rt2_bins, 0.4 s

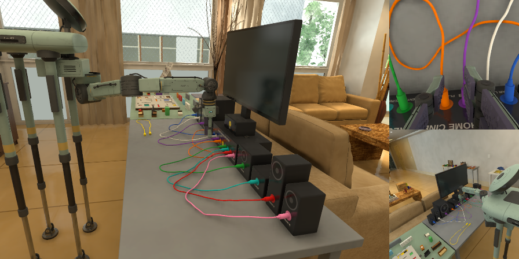R 833 -271 87, 6 -1 -100, 11 99 0, 26. Base. Camera 484 -1380 487, 23 92 -32, 97 -23 4

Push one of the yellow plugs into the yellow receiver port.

0 63 187 129 127 127 42 201 128 128 128
